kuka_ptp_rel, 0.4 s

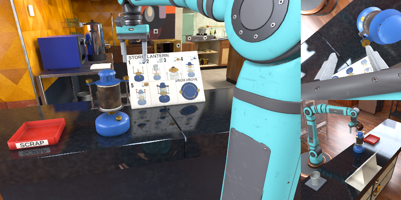R joints 6 -6 91 0 95 36, 588 -58 1101, 0 0 -100, 68 73 0, 66. Camera -83 282 1224, 80 -48 -36, -53 -85 -3

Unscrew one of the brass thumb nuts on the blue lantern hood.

PTP_REL {A1 -1.35, A2 1.45, A3 -2.45, A4 0.04, A5 0.93, A6 42.52}
GRIP(41.8)
